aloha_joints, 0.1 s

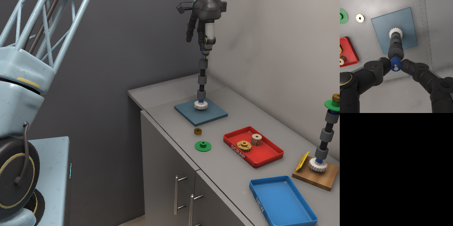R joints -59 45 -23 66 17 72 -53, 620 604 1067, 0 1 -100, -1 100 1, 12, tips 0 -20 175, 30 100 174, 0 15 178, -30 94 176. Torso joints 479. Camera 276 -498 1514, 17 83 -53, 98 -20 1
[-1.032, 0.781, -0.397, 1.152, 0.296, 1.257, -0.926, 0.08, 0.000, -0.020, 0.175, 0.030, 0.100, 0.174, 0.000, 0.015, 0.178, -0.030, 0.094, 0.176, 0.479]

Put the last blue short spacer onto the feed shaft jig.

[-1.045, 0.797, -0.416, 1.176, 0.319, 1.223, -0.942, 0.00, 0.000, -0.014, 0.173, 0.030, 0.100, 0.175, 0.000, 0.005, 0.174, -0.030, 0.094, 0.177, 0.479]
